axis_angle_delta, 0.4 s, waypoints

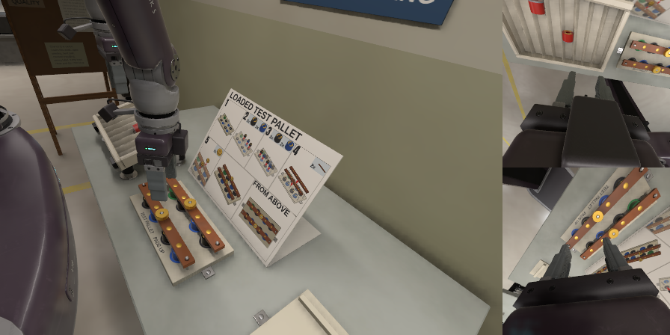R 304 89 188, -1 0 -100, 59 81 0, 60. L 321 441 265, 1 0 -100, 0 -100 0, 40. Base. Camera 183 -302 514, 54 62 -57, 80 -59 11

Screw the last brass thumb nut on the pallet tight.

right position: 0.0 -0.4 0.8; rotation: -0.91 0.42 0.03 0.6
left position: 0.0 0.1 0.0; rotation: 0.70 -0.71 0.07 0.1
base: 0.0 0.0 0.0
